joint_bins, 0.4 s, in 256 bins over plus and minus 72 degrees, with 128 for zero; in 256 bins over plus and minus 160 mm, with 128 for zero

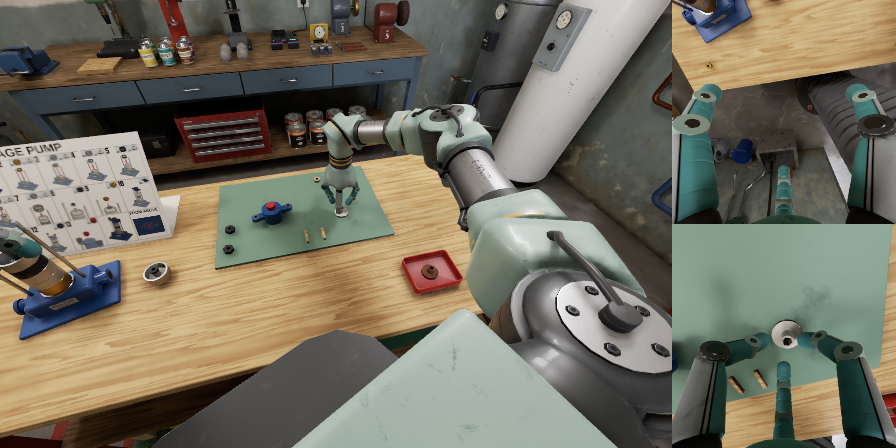R joints 84 43 -108 60 -106 81 -27, 585 -404 55, 0 0 -100, -94 -34 0, 37, tips 0 -27 146, 23 13 147, -23 13 147. L joints 119 44 -93 106 -109 125 -70, 438 215 396, 0 0 -100, 0 -100 0, 142, tips 0 82 147, 71 -41 147, -71 -41 147. Torso joints 427. Base. Head -35 48. Camera 92 -46 640, 55 -38 -74, -57 -82 0

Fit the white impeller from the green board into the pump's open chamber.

124 127 129 124 129 126 127 44 128 134 128 123 125 128 133 125 128 128 128 128 128 128 128 128 255 128 128 128 128 128 128 128 128 128 128 128 128 128 128 128
